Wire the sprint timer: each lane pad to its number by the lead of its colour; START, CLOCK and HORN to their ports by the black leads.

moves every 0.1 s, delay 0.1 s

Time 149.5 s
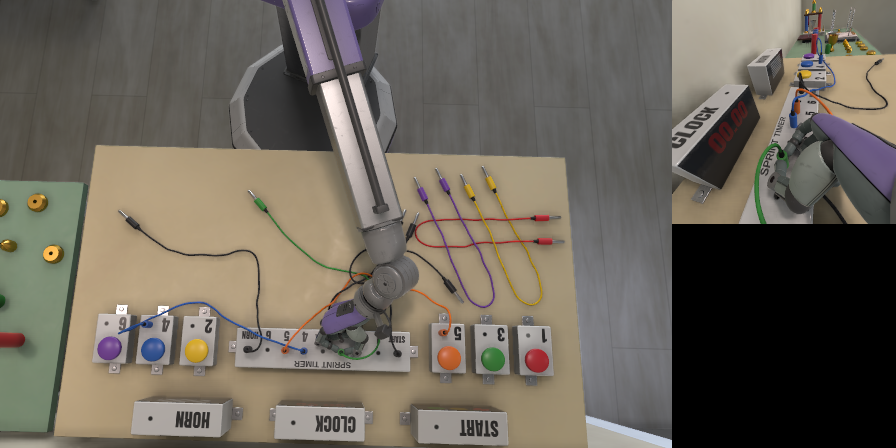C577 R504768243509574434402518507000t521536604i520558601m507532569r492529564l483531556e519721299

R499499501
hold
hold
R499500500503500500500
R499500500506500500500
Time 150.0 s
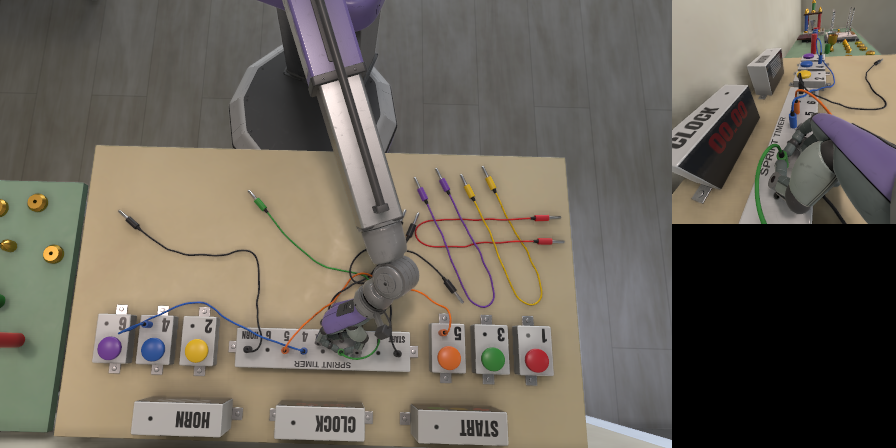C577 R504768243509575434402518507000t521537605i519558602m507532569r492529564l483531556e519720300

R499501500508500500500
R499502500509500500500
R499504500
R499506499
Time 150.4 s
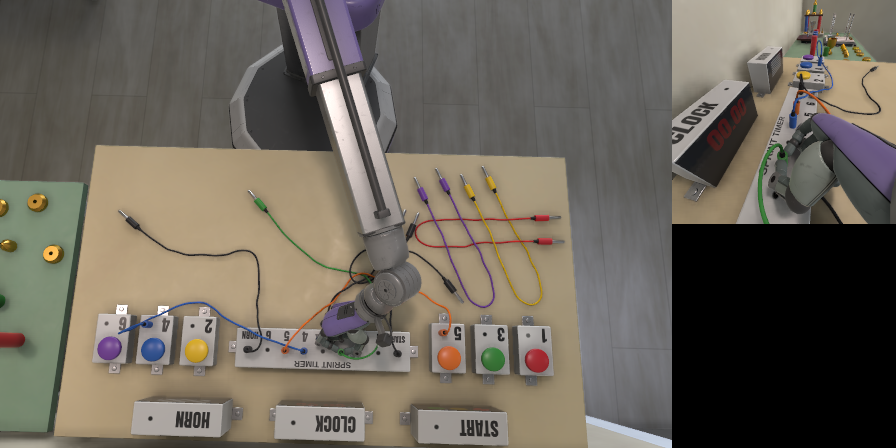C577 R504768244508581442402517509000t521537604i519558602m507532569r492529564l483531556e519718296

R499508498
R499510498
hold
R499510498
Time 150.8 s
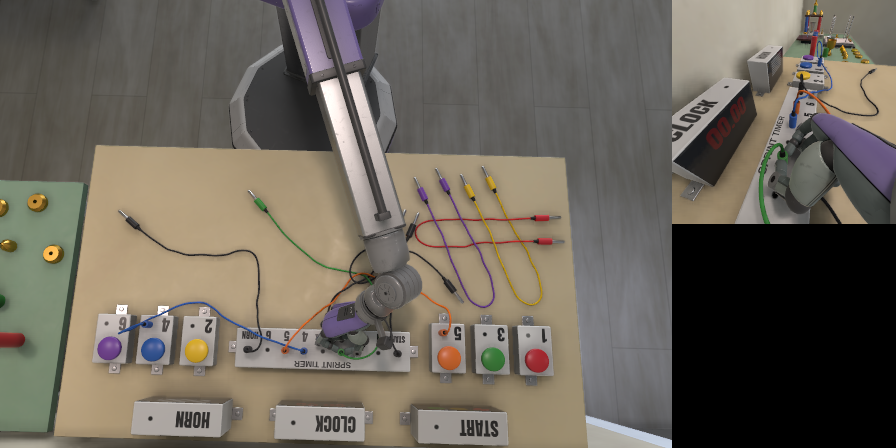C577 R504768244508582443402516509000t521537604i519558602m507532569r492529564l483531556e520718295

hold
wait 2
R499504499t500516490i503485491
R499500501t499500500i500500501r500500499l500500499
R500499501t500499500i500501500r500500501l500500501
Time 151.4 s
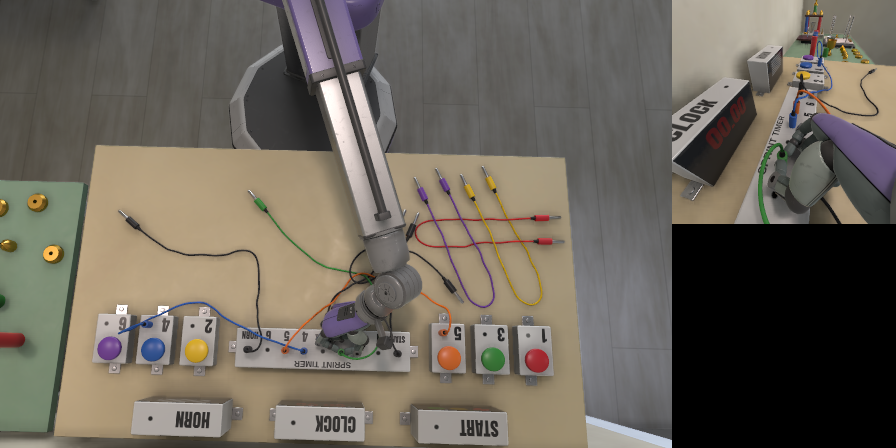C577 R504768244508582443402516509000t521536604i519558602m507532569r492529564l483531556e520718295

R499499501r500500501l500500501
R499499500t500499499i500501499r499500500l500500501
R499498501t500499499i500501500r500500499
R499497504t500495500i499505501m500500501r500501500
R498495509t498492500i499507503m500501508r500500503l500501504
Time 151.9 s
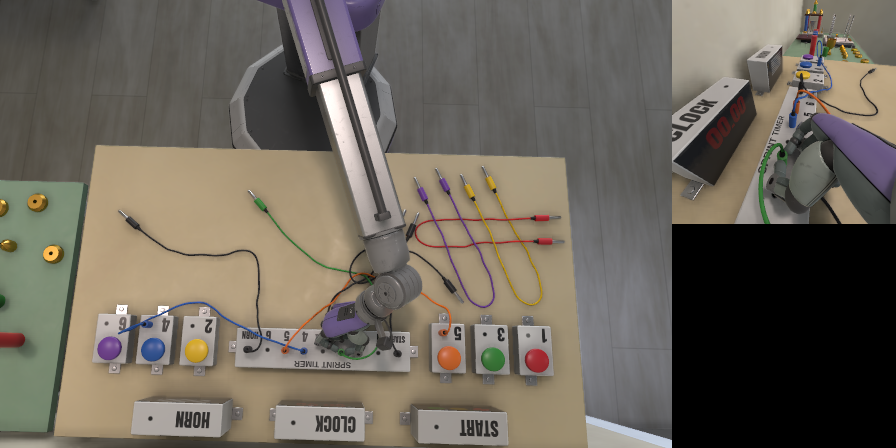C577 R504768244509582443402517509000t521534604i519561602m507532569r492529564l482531557e519717296

R497491515t497494500i499505503m499502509r500501509l500501506
R497486520t497498500i499502502m499502509r500501507l500501510
R497483521t498501500m499503508r499502509l500501507
R497483519m500501503l500501506
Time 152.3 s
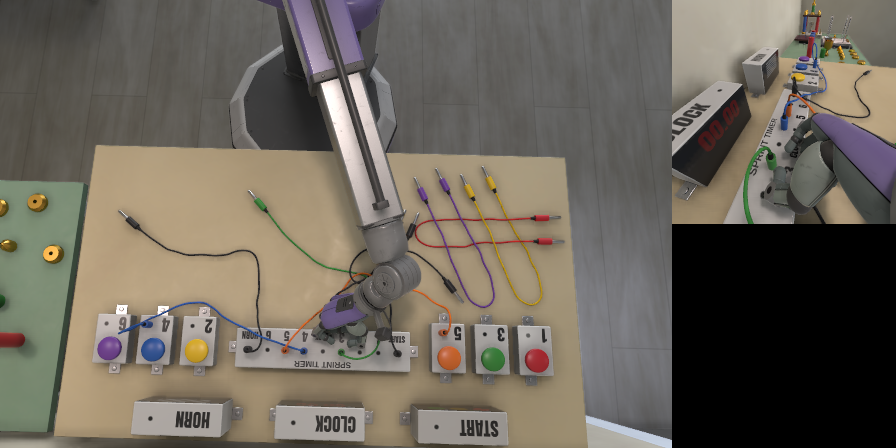C577 R503765249509582443402517509008t519527604i518567605m506534578r492529571l482532563e518714301

R498488512m500501503r500501503l500501502
Rm500501503r500501502l500500502
hold
Rm500501503l501500503
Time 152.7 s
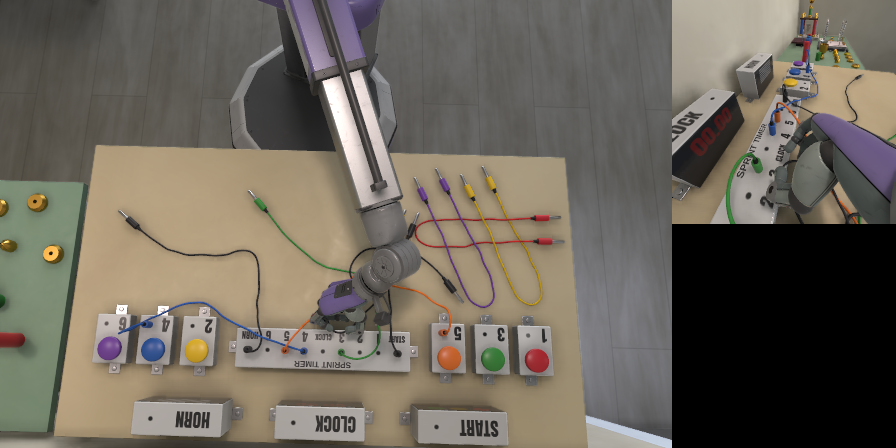C577 R502760254509582443402517509008t518528604i518567605m506535583r491531577l482533568e518710306

hold
R499499501m500500502
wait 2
R499494501501495499500
R498489500502488498500
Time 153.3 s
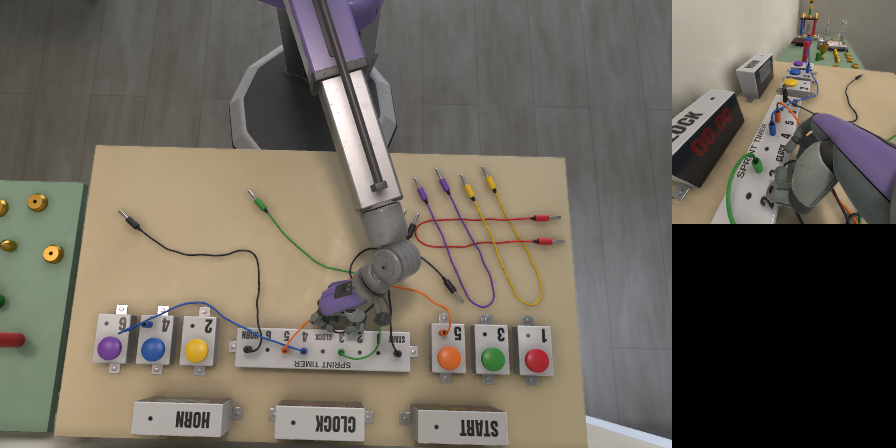C577 R502760254509582443402517509008t518529604i518567605m506536587r491532579l482532570e518710306

R497483501503481496500
R497479502503476495500
R500477505502472496500
R502476508500470497500
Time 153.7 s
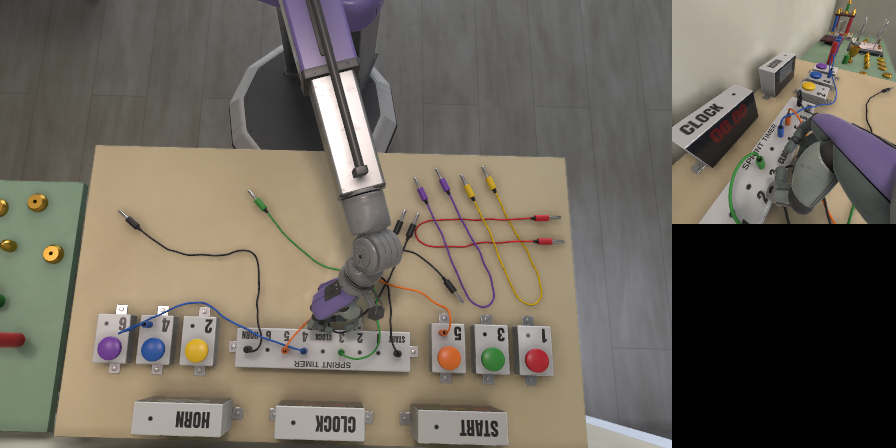C577 R502754254528583452404522483008t518529604i518567605m506536587r491532579l482532570e510704309

R505477514499469498500
R508477519498468499500
R512479525497468501500
R516482530496469503500
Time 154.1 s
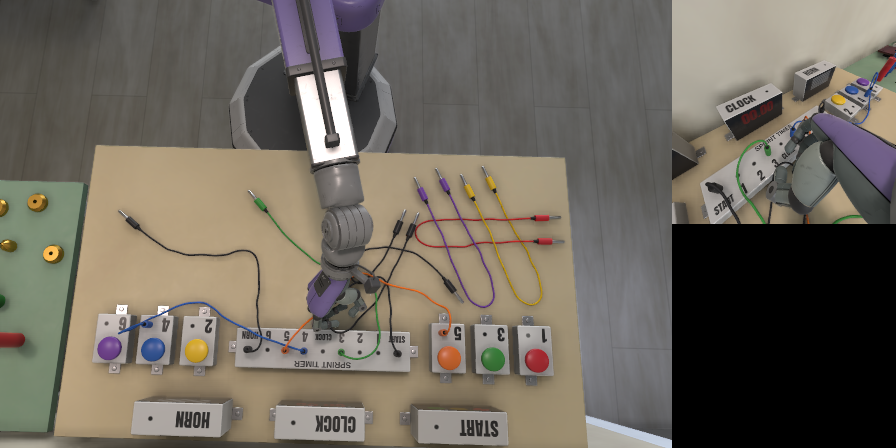C577 R506745260547582467420523444008t518529604i518567605m506536587r491532579l482532570e499696318

R520485537495469506500
R523488542495470507500
R527492546496470509500
R529495547497471510500
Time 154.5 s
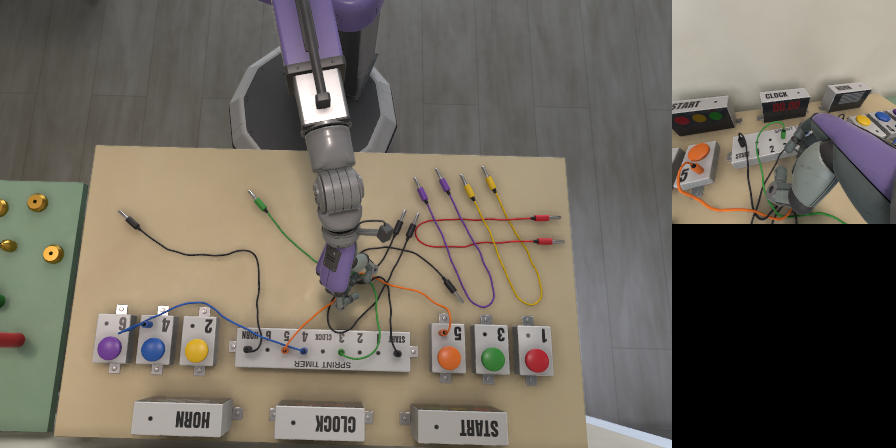C577 R514739275550585482448513415008t518529604i518567605m506536587r491532579l482532570e495692332

R530497545499471511500
R531498541500471511500
R530500535502470510500
R527503532503470509500
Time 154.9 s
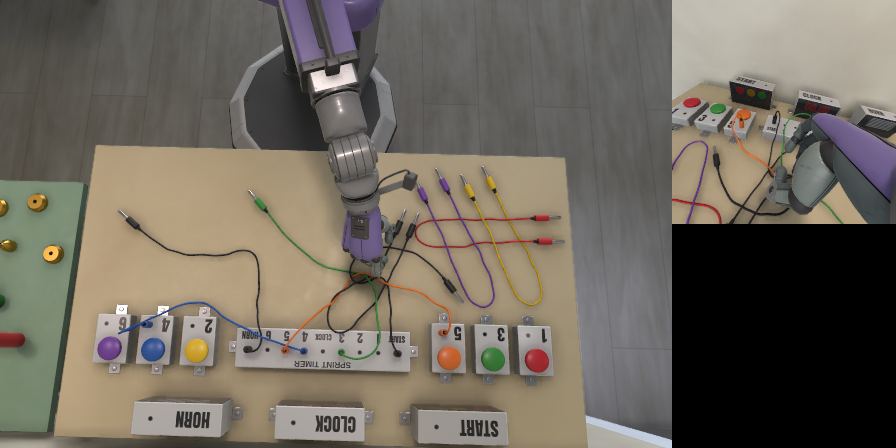C577 R526739293540592498484505401008t518529604i518567605m506536587r491532579l482532570e499689345

R522507530504470508500
R517512531505469506500
R511518529506468503500
R506523525506468501500
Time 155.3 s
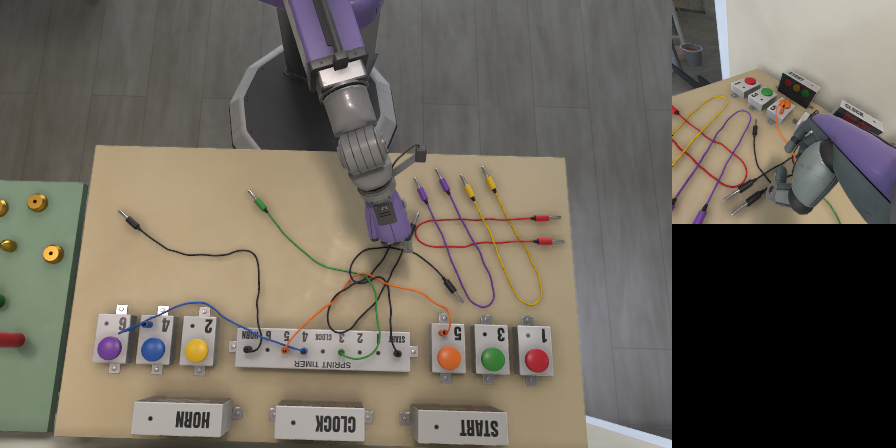C577 R534742306527595517524510403008t518529604i518567605m506536587r491532579l482532570e502689347

R503527516505468498500
R502530508504468496500
R501533501504469493500
R500535499503469491500
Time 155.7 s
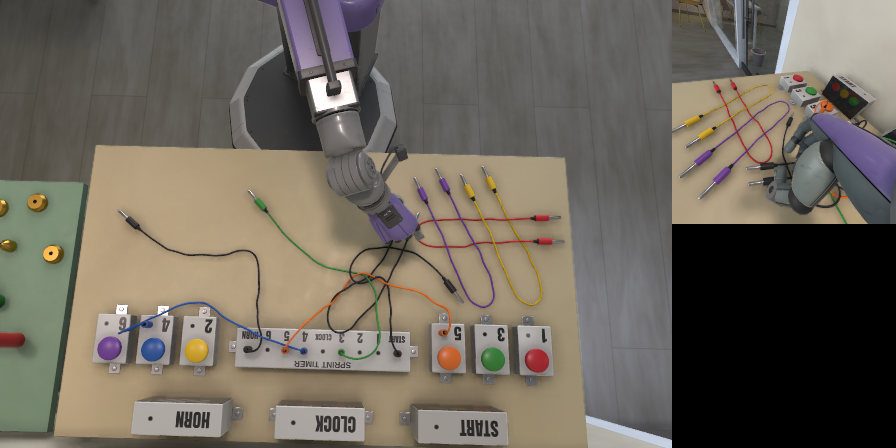C577 R535753312519593532562513423008t518529604i518567605m506536587r491532579l482532570e499697341

R499535499503471490500
R499534499502473489500
R499530500501479490500
R499526500500485492500
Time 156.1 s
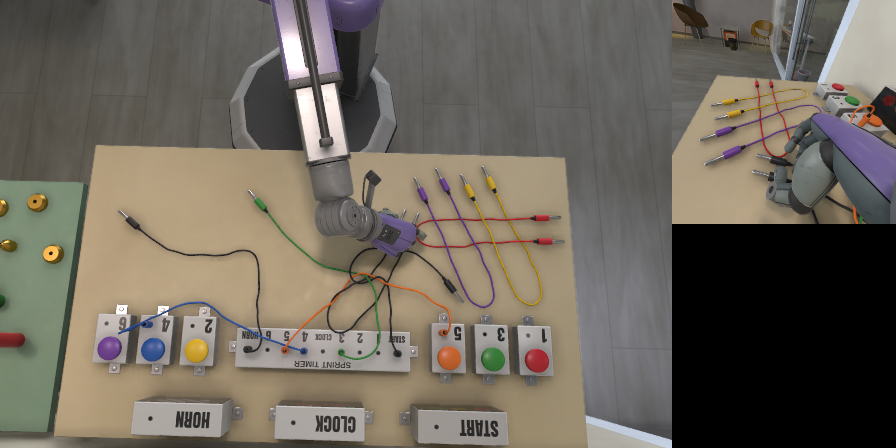C577 R535767311518589542588505453008t518529604i518567605m506536587r491532579l482532570e496712326

R499522501500492496500
R499519500
R499511501500499500500
hold
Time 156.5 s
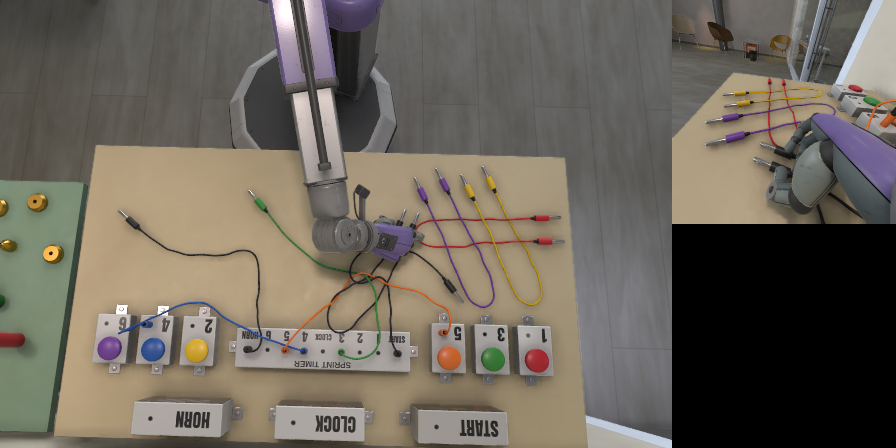C577 R535775311518588544593500462008t518529604i518567605m506536587r491532579l482532570e495723320

hold
hold
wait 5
R498504500500499500500
R497508501500498500500
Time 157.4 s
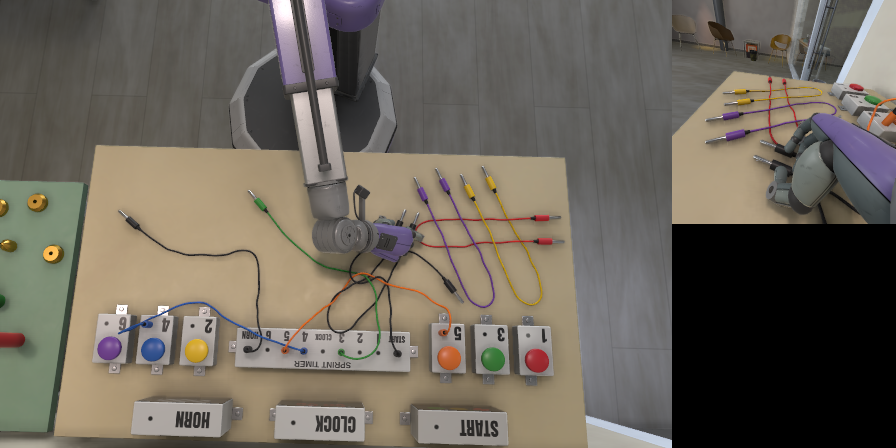C577 R535776312518588544593500462008t518529604i518567605m506536587r491532579l482532570e495724320

R496511501500497500500
R496510501
R497508501500498500500
R498505501
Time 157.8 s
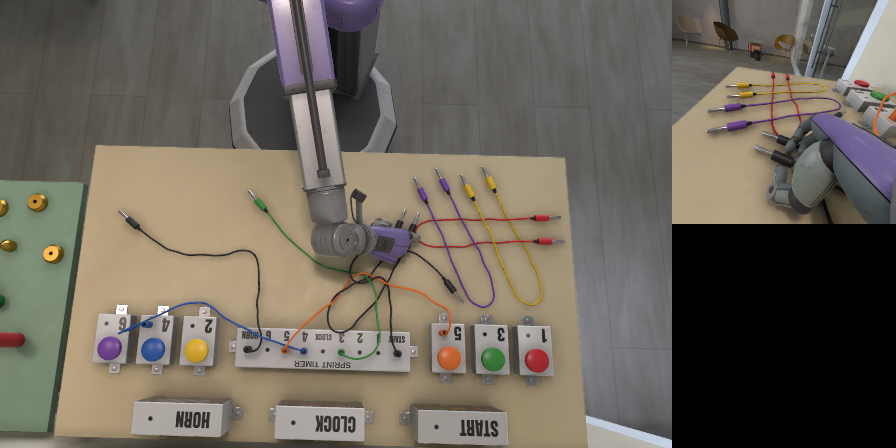C577 R534780312516588544594500465008t518529604i518567605m506536587r491532579l482532570e494727319

R497503502
R495503503500500500500
R494502504
R493501503
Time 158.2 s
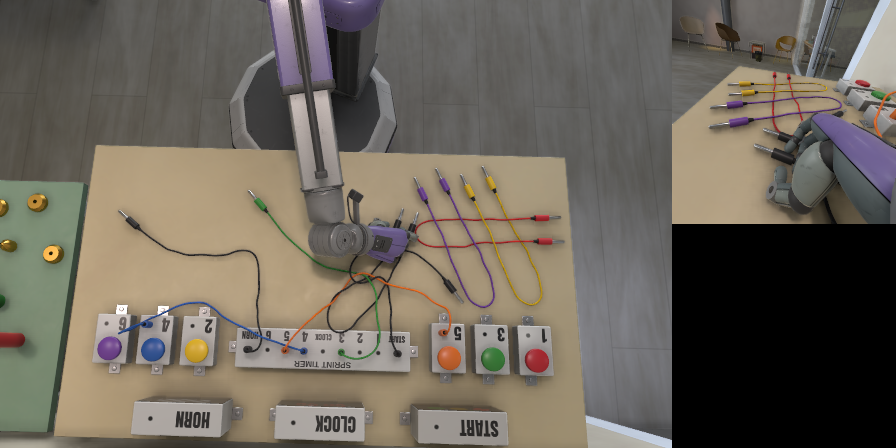C577 R532781312517588544594499466007t518529604i518565604m506536587r491532579l482532570e493729319

hold
hold
Ri500500501m500501500
R499500501r500499499
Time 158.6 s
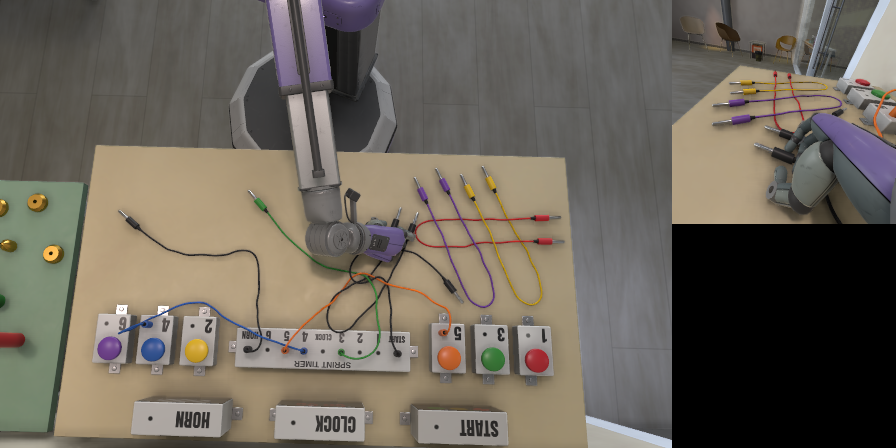C577 R531781313516588544594499466007t518529604i518567605m506536587r491532579l482532570e492729320

hold
Rr500499498
Rr500500499
hold
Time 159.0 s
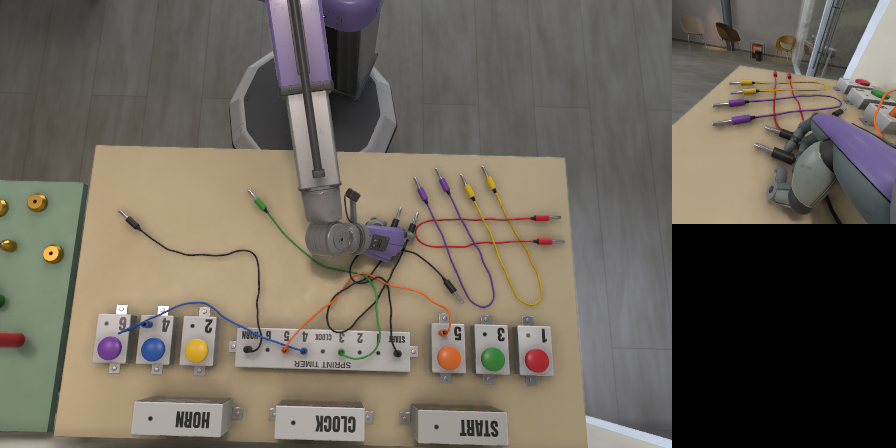C577 R531781313516588544594500466008t517529604i518567605m506537587r491531578l482532570e492729320

hold
R500501501t500504500i500497500
R501501501t500505500i500495499
R502502501500501501500
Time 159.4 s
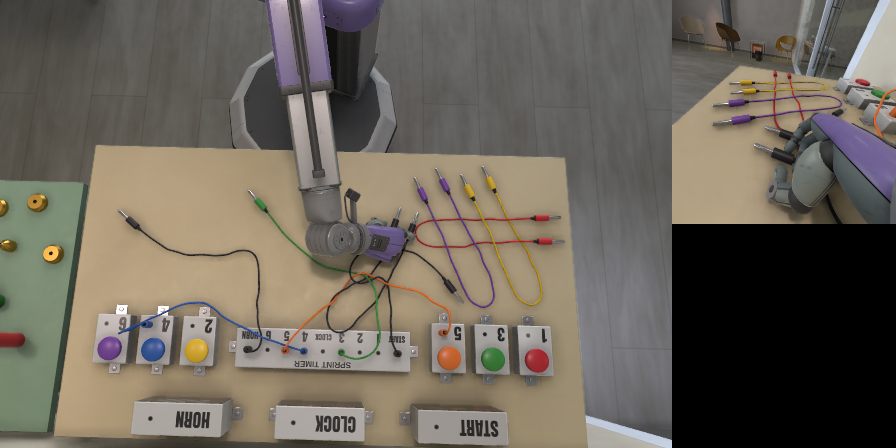C577 R531781313516588544594499466005t518530604i518565605m506537587r491531579l482532570e492729320

R502502501i501495499
Ri501495499
Rt499502500i500498500
Rt500504498i501495497m500499500r500500499
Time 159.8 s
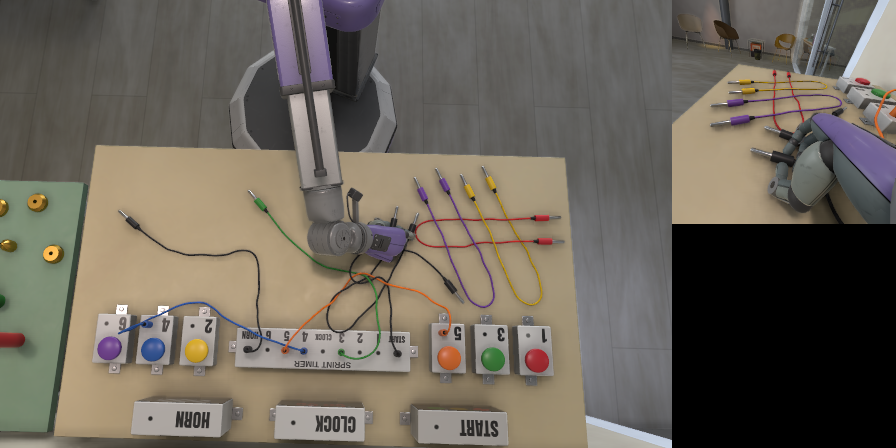C577 R532781313516588544594500465000t518533604i519560604m506537586r491531578l482532570e493729320

Rt501516491i503484489m500498497r500499496l501500497
Rt503526483i506476480m500498496l501499496
Rt504529479i506475477m500498496r500499496
R500500501t504529478i506477479m500498496r500499496l502499496
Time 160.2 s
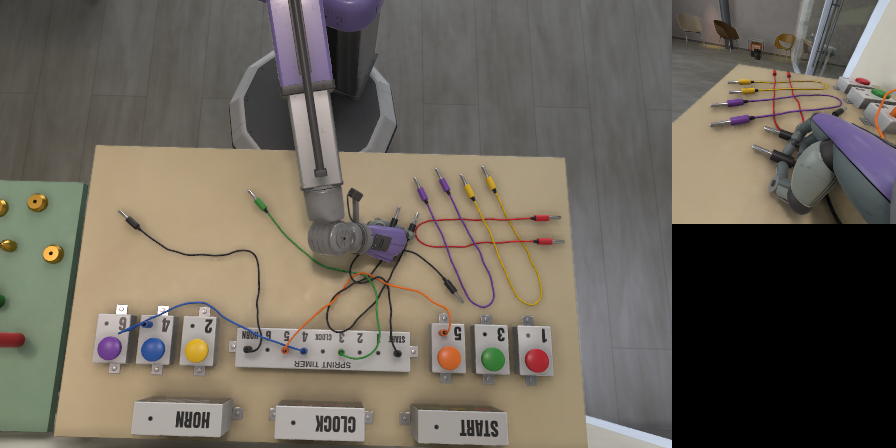C577 R532781312516589544594500465000t518534604i520556601m506535583r491531576l482532567e493729320

R500499501t504530477m500499496r500499496l502500496
R500496501t504530476i506478481m500499496r500499496l501500496
R499490500i506477480m500499496r500499496l501499496
R498484499t504529475i506477480m500499496r500499496l500499496
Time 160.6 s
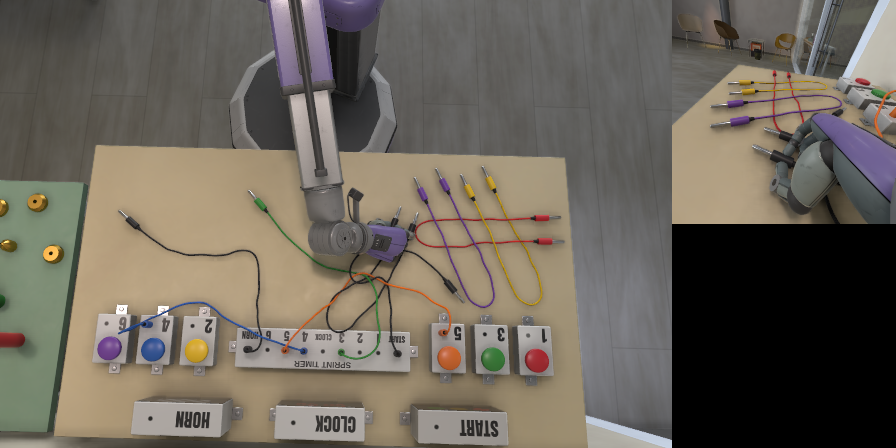C577 R532781312516588544594501465000t518535606i519556602m507533578r492529572l484531562e493728320

R497480497t503525479i505480484m500499496r500499496l500500496
R497481496t503521483i504483488m500499496r500499496l500500496
R498488497t502517487i503486491m500499496r500500496
Rt502515489i503488493m500499496r500500496l500501498
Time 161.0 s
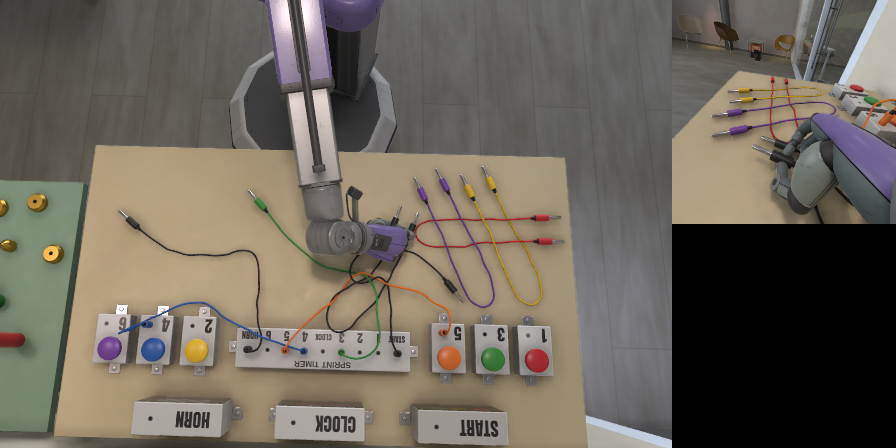C577 R531774311516588544594500465000t518535606i519557602m507532573r492528567l483530557e492723319

R499499500i503487492m500500497r500500496
hold
R499499501
R496498504m500501500r500501499l501500502
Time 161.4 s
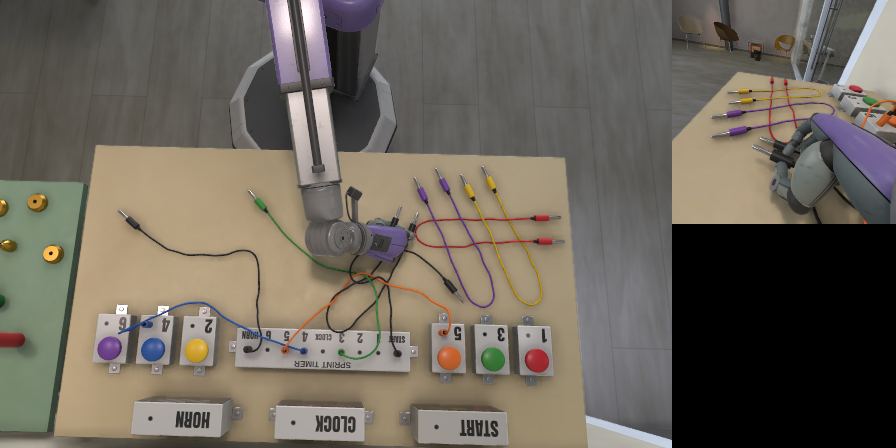C577 R531774311516588544594500465000t518535606i519557603m507532570r492528564l483531555e492722319

R493497508
R487496514
R481495520
R477494525
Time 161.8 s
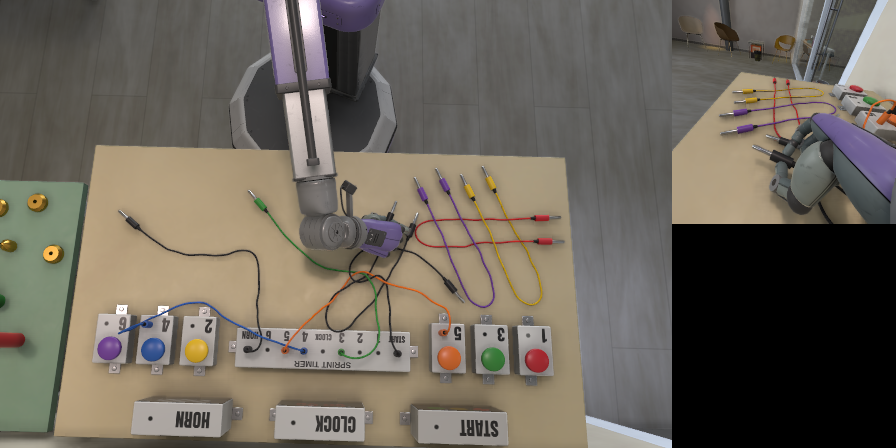C577 R528773314516588544594500465000t518535606i519557603m507532570r492529564l484531556e490721321

R475493526
R477494524
R480495521
R486496516
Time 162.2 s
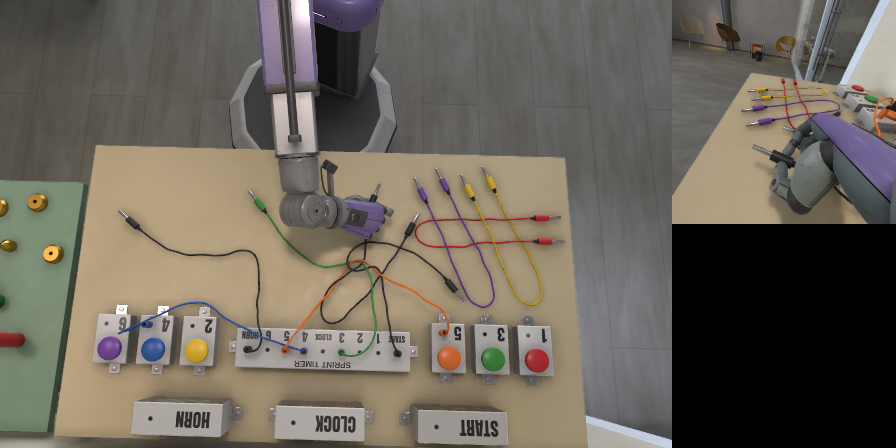C577 R519770324516588544594500465000t518535606i519557603m507532570r492529564l484531556e482719331

R491497510
R495499505
hold
hold
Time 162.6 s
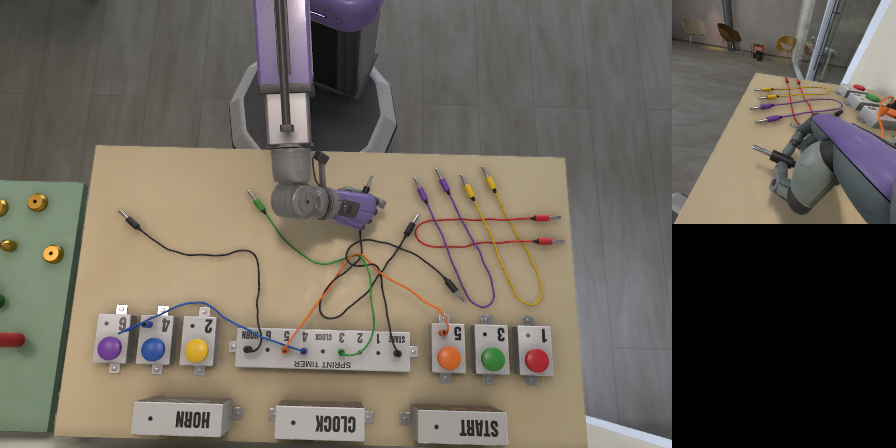C577 R515770327516588544594500465000t518535606i519557603m507532570r492529564l484531556e478718335

hold
R501499506
R503499513500499500500
R507499523500498500500
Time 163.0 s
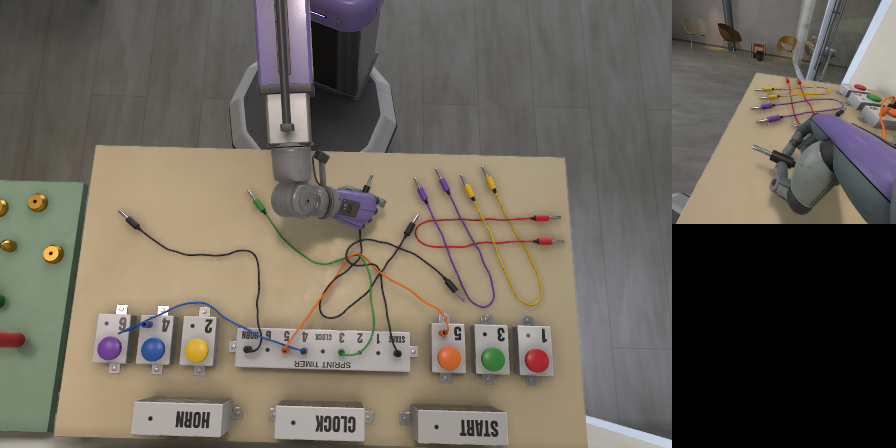C577 R516770329516588544594500465000t518535606i519557603m507532570r492529564l484531556e479718336

R509499530500497500500
R510498534500496500500t501515490i503486490
R510499534500496499500
R507499528
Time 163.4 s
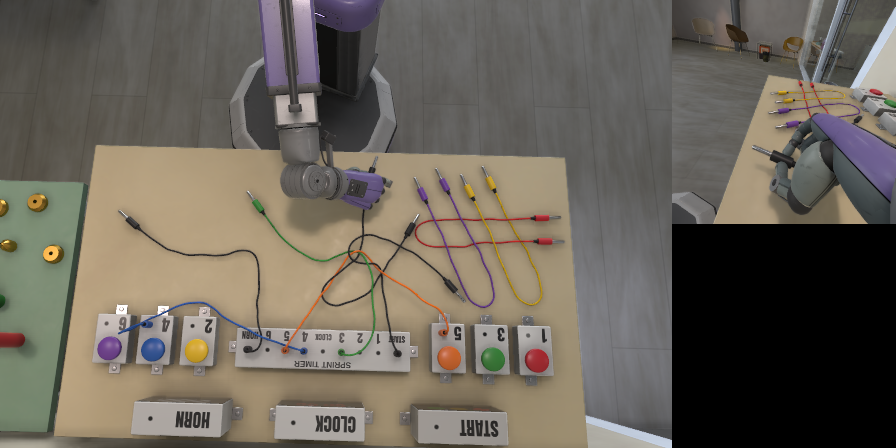C577 R519770340514588545595501470000t518535606i519557603m507532570r492529564l484531556e482717345

R505499520500498500500
R502499510
hold
hold
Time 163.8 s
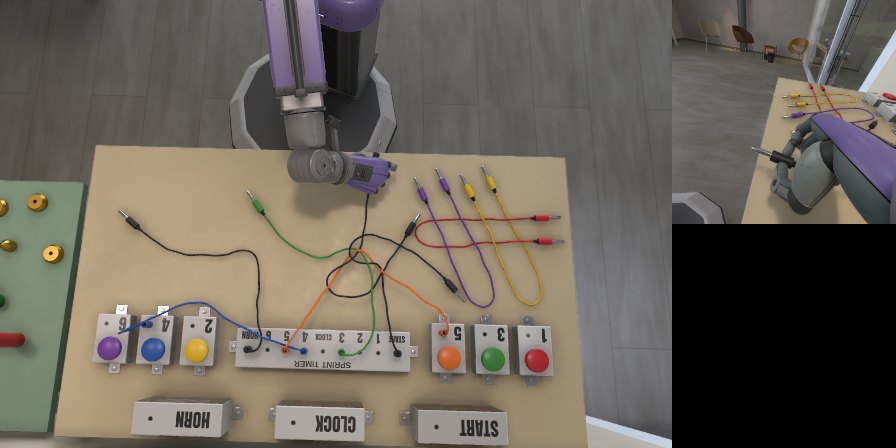C577 R521770347513589545596500472000t517535606i520557603m507533570r492529564l484531556e484716352

hold
hold
R500493493499502501500
R500487485497503504500
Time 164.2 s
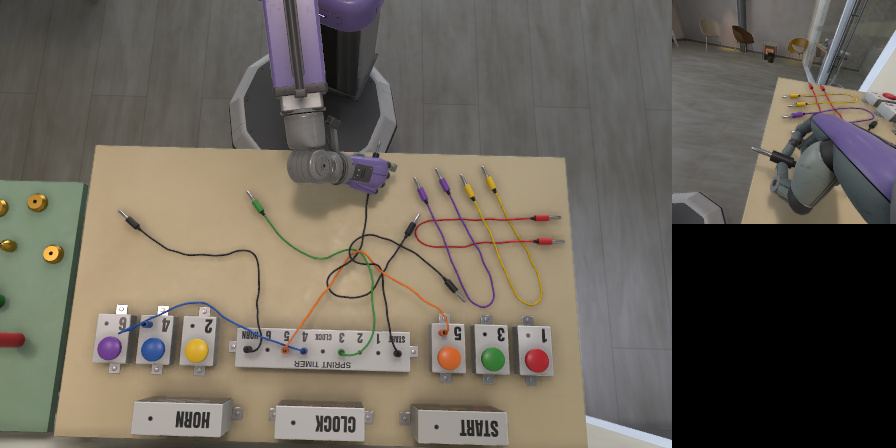C577 R521770347513588545596501472000t517535606i520557603m507533570r492529564l484531556e484716352

R499480476495505507500
R498474470493506509500
R497466464490509512500
R495461458488511515500t502518488i503484488
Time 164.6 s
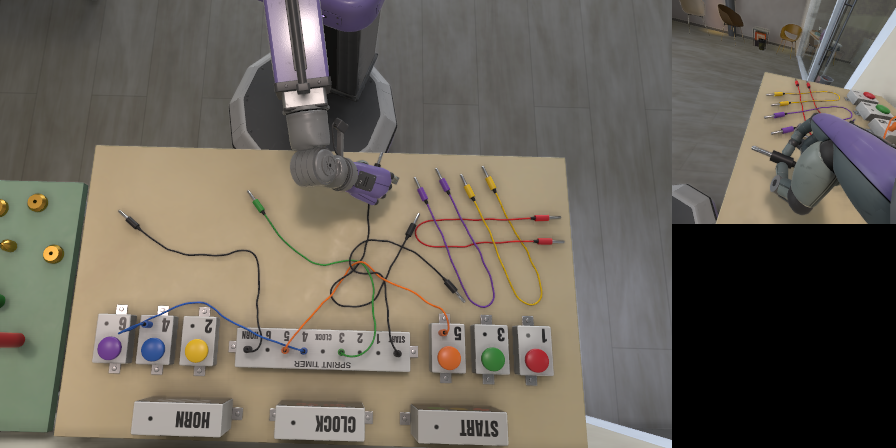C577 R521761336507592538593508465000t517535606i520557603m507533570r492529564l484531556e486708348

R490458456486513517500t503521485i504482485
R486456455484514519500t504524482i505480483
R483457459483515520500t504526480i505478481
R481461464483515521500t505528477i506477479
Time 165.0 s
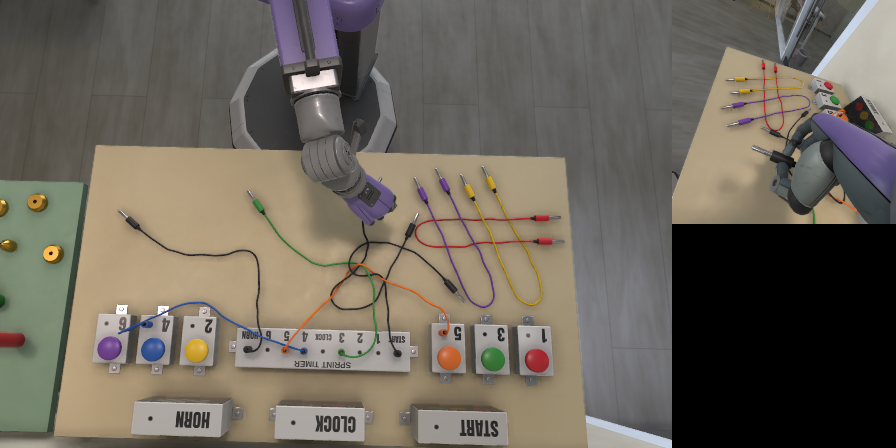C577 R516745318489597519582520446000t517535606i519556602m507533570r492529564l484531556e491690345

R478468468483515522500t505530475i506477477
R477476469483515522500
R478487460483515521500
R481498448483515521500
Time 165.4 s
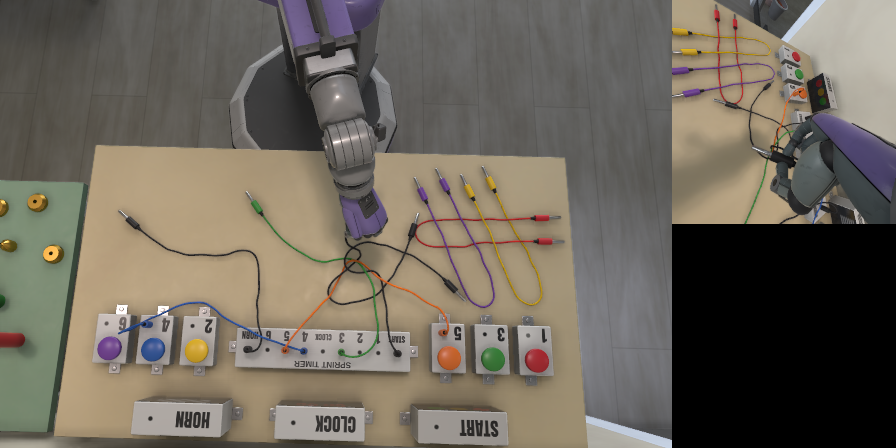C577 R507733304463593503561526426000t517535606i520556602m507533570r492529564l484531556e498678345

R484508440484514521500
R485514437484514521500
R485518437484514521500
R486521438484514521500
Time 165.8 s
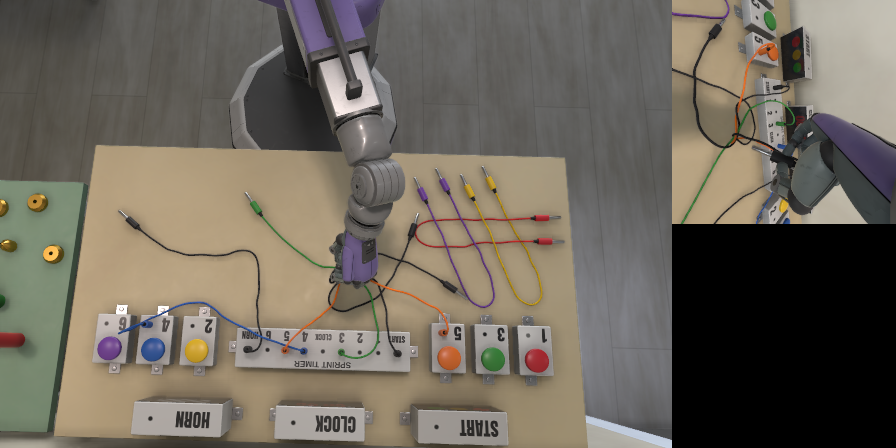C577 R500736280439579495538523410000t517535606i520556602m507533570r492529564l484531556e507684332

R486523440484514520500
R488524445485513519500
R489526453486512518500
R491527462487510517500
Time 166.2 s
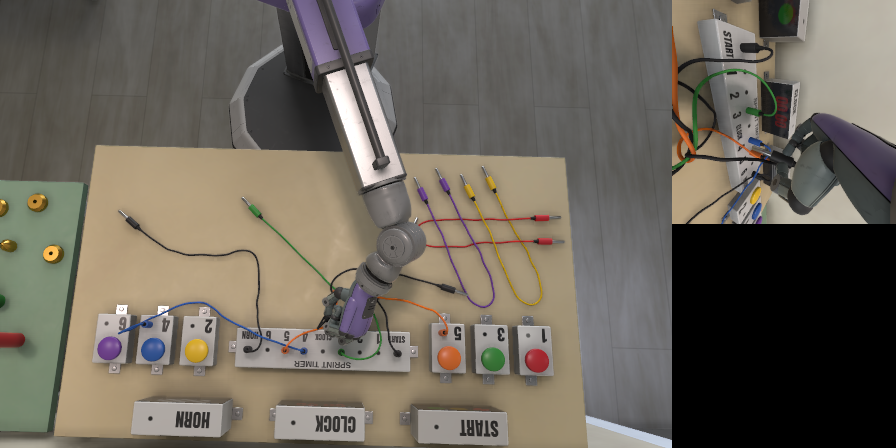C577 R494744256420560494515511402000t517535606i520556602m507533570r492529564l483531556e518701311

R493526472489508514500
R495523481491507511500
R496519488t505528476i506477479
R497515492t504525479i505480484m500500499
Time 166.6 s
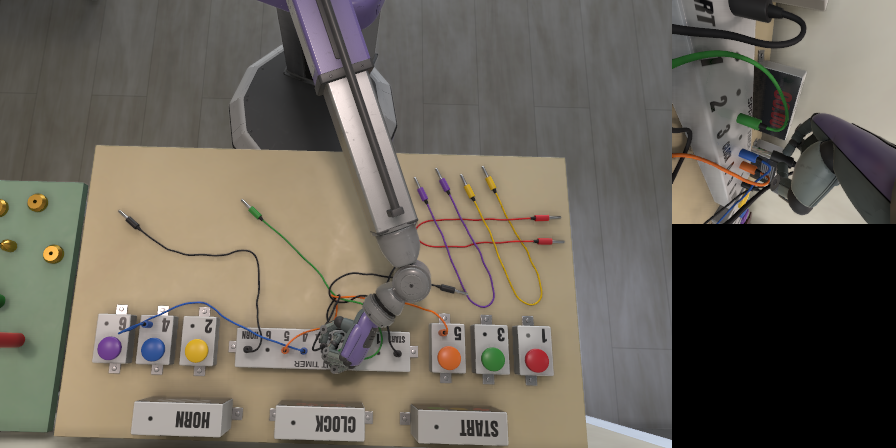C577 R492753245410544497502498400000t517535606i520556602m507533570r492529564l484531556e525719298

R498508496500500501500t503522483i504483488m500499499r500500497l500500499
Rt502517487i503486491
R499500501t502516488i503487492r500500498
Rl500500501
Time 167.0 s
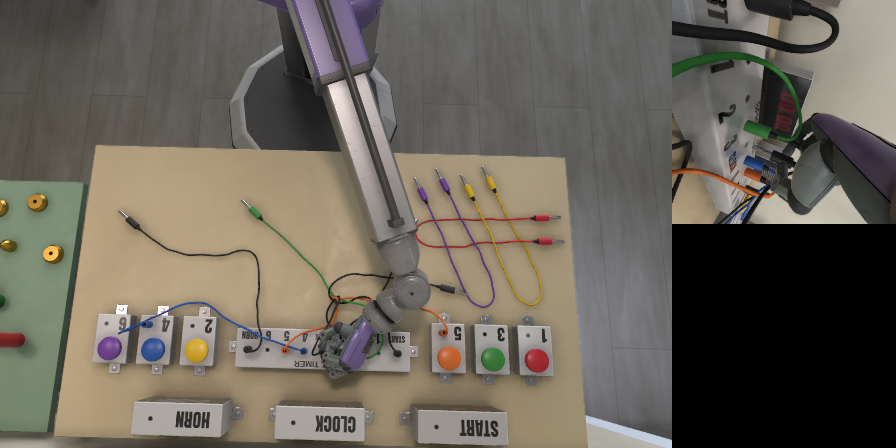C577 R491757244410543497502498400000t518535606i519557602m507532569r492529563l483531555e526724295

R499499501
hold
hold
hold
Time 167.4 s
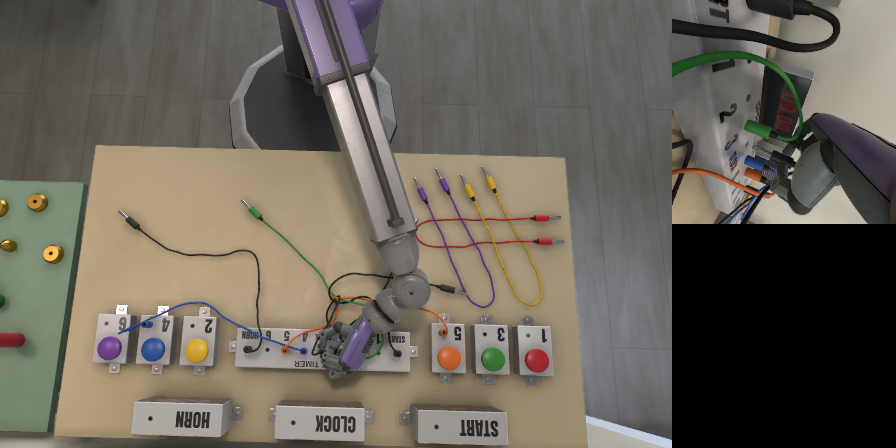C577 R491757244410543497502498400000t518535606i519557603m507532569r492529563l483531555e525724296

hold
R500501500501500500500
R501503500503500500500
R500503500
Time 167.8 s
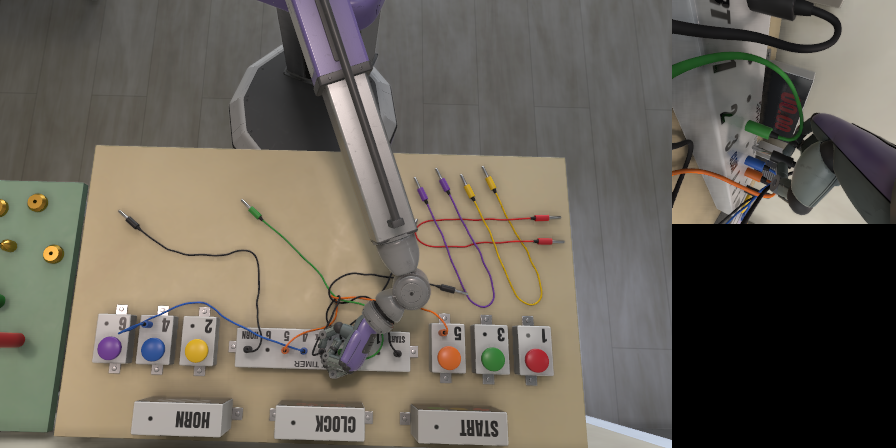C577 R491757244410543498502499400000t518535606i519557603m507532569r492529563l483531555e526725295

R500503500
R499503501
R499504501
R499504501
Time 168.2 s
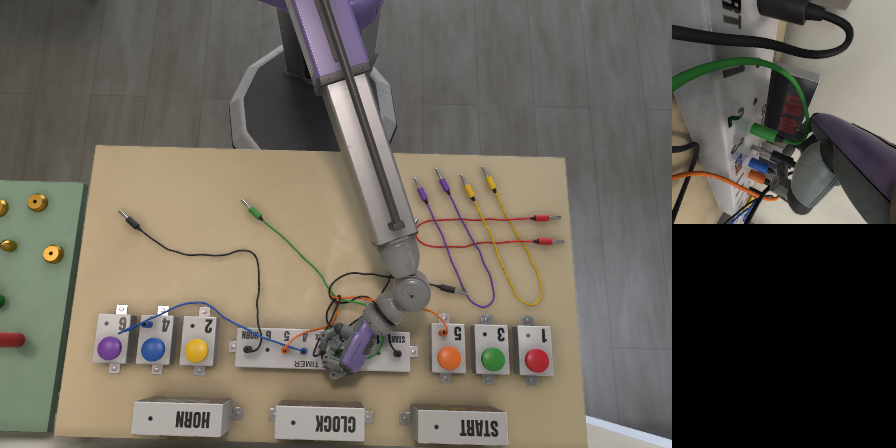C577 R492759243410543498502501400000t518535606i519557603m507532569r492529563l483531555e526726295

R500504501
hold
hold
hold
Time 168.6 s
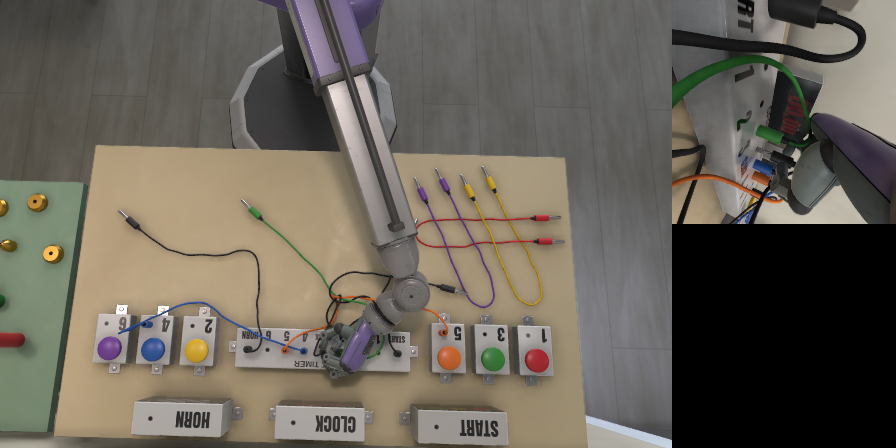C577 R492760243410543498502501400000t518535606i519557603m507532569r492529563l483531555e526727295

R499501501
R499503501
R498506501
R498507500
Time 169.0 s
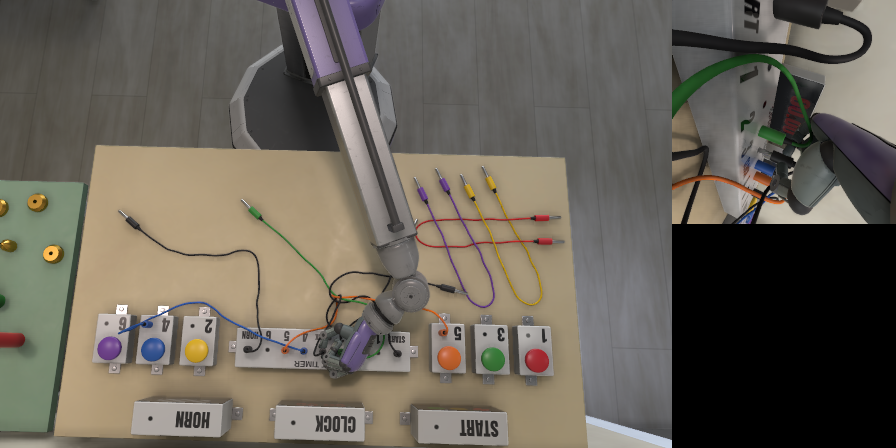C577 R492761244410543498502501400000t518535606i519557603m507532569r492529563l483531555e526728295

R498508500t502518487i503485490m500501501r499500500l501500502
R498509501t503521485i504483488
R498509501t504524482i505481485
R498510501t505526479i505479483
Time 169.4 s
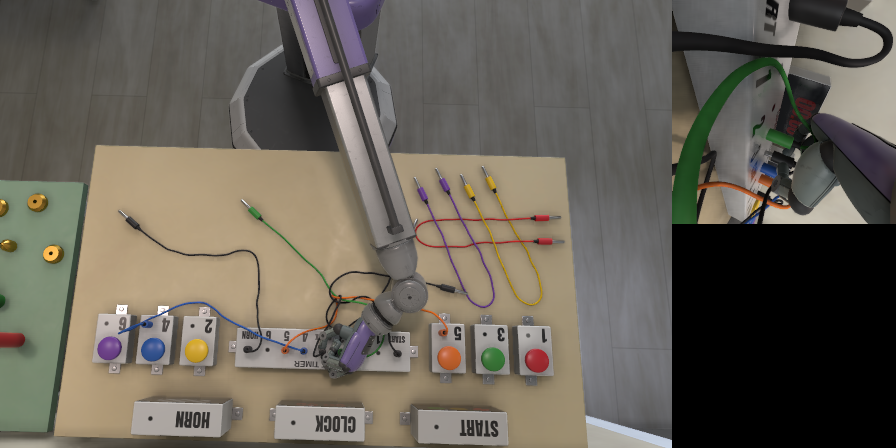C577 R491764243410543498502500400000t516535606i519557602m507532570r492529564l483531556e526730294

R498511501t506528476i506477480
R498510501t506530473i506476478
R498509501
R498507501
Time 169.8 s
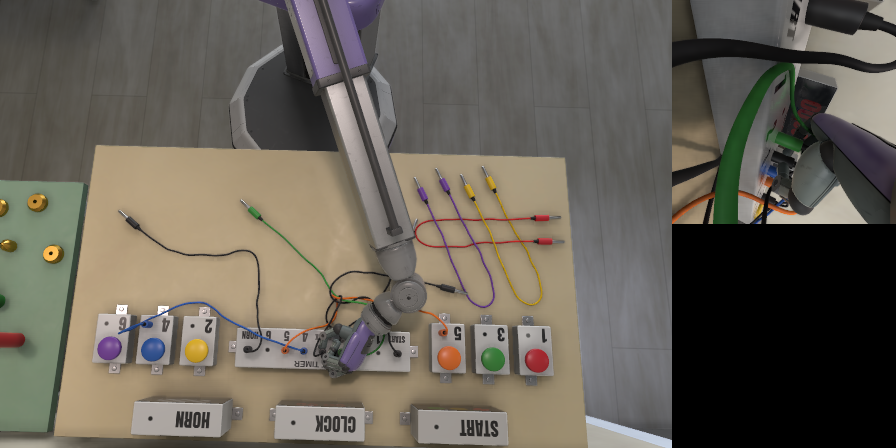C577 R491767243410543498502500400000t516536606i519556602m507532570r492529564l483531556e526733294

R499507501
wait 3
R498506500
hold
hold
R499503500t506527477i506477481m500500501r500501500l500500502
R499500501t504516488i502488492m500500503r500501505l501499505
R499499501t502500497i499503501m500502509r500501506l500500510
